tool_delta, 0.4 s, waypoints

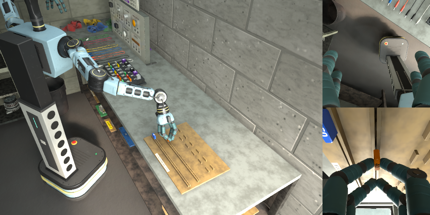R 50 922 906, 22 89 -39, 87 0 50, 4, tips 19 -9 131, 19 11 131, -19 6 131, -19 -6 131. L -718 567 1783, 0 100 0, 86 0 -50, 112, tips 19 66 131, 19 -66 131, -19 -66 131, -19 66 131. Base. Camera 1828, 1 63 78, 100 -1 0

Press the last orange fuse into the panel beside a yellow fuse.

R483499467500500500496t500531478i500456463m500459463r500541462 L500500500500500500500 B500500500
